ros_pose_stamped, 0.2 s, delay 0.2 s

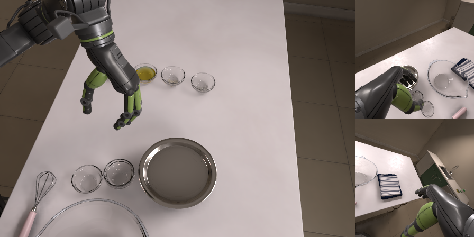R 361 8 397, 0 0 -100, 100 0 0, 96, tips 15 -12 123, 21 106 124, 4 106 125, -13 107 122, -28 104 102. L 356 507 324, 4 -47 -88, -79 -56 27, 49, tips 15 -15 124, 21 -79 125, 4 -79 125, -12 -80 122, -27 -82 109. Camera 726 372 839, -44 39 -81, 60 79 5
right_pose: {position: {x: 0.3607, y: 0.0076, z: 0.3970}, orientation: {x: -0.707, y: -0.707, z: 0.000, w: 0.000}}
right_gripper: {position: 0.0960}
right_thumb: {thumb_x: 0.0149, thumb_y: -0.0120, thumb_z: 0.1231}
right_index: {index_x: 0.0211, index_y: 0.1056, index_z: 0.1242}
right_middle: {middle_x: 0.0039, middle_y: 0.1063, middle_z: 0.1253}
right_ring: {ring_x: -0.0126, ring_y: 0.1067, ring_z: 0.1216}
right_little: {little_x: -0.0282, little_y: 0.1043, little_z: 0.1022}
left_pose: {position: {x: 0.3559, y: 0.5066, z: 0.3242}, orientation: {x: 0.874, y: -0.420, z: 0.123, w: 0.212}}
left_gripper: {position: 0.0490}
left_thumb: {thumb_x: 0.0151, thumb_y: -0.0150, thumb_z: 0.1244}
left_index: {index_x: 0.0210, index_y: -0.0785, index_z: 0.1254}
left_middle: {middle_x: 0.0041, middle_y: -0.0794, middle_z: 0.1251}
left_ring: {ring_x: -0.0125, ring_y: -0.0803, ring_z: 0.1216}
left_little: {little_x: -0.0272, little_y: -0.0817, little_z: 0.1090}

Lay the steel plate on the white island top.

right_pose: {position: {x: 0.3607, y: 0.0078, z: 0.3969}, orientation: {x: -0.707, y: -0.707, z: 0.000, w: 0.000}}
left_pose: {position: {x: 0.3462, y: 0.5440, z: 0.2986}, orientation: {x: 0.898, y: -0.298, z: 0.161, w: 0.281}}
left_gripper: {position: 0.0499}
left_thumb: {thumb_x: 0.0152, thumb_y: -0.0139, thumb_z: 0.1246}
left_index: {index_x: 0.0210, index_y: -0.0789, index_z: 0.1254}
left_middle: {middle_x: 0.0041, middle_y: -0.0797, middle_z: 0.1252}
left_ring: {ring_x: -0.0125, ring_y: -0.0801, ring_z: 0.1216}
